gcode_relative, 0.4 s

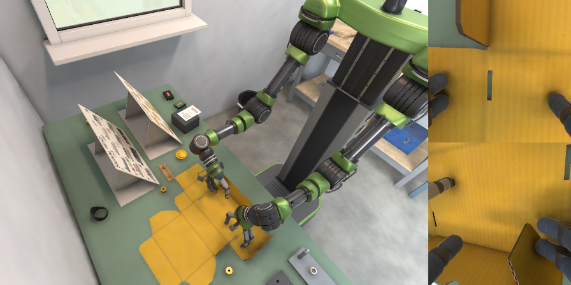R 626 -34 860, 0 47 -88, 11 -88 -47, 71, tips 0 -45 146, 12 44 146, -12 42 146. L 668 139 820, 23 3 -97, 4 -100 -3, 97, tips 0 57 145, 12 -57 147, -12 -57 146. Base. Camera 1017 339 1829, -42 -49 -76, -81 58 8

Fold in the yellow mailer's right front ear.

T1 G91 G1 X-3.8 Y-22.9 Z59.3 A2.4 B-2.9 C0.4 S71.1
T1 M100 (middle) 0.0 0.6 1.1
T2 G91 G1 X-0.2 Y-0.3 Z0.2 A0.0 B0.0 C0.0 S98.7
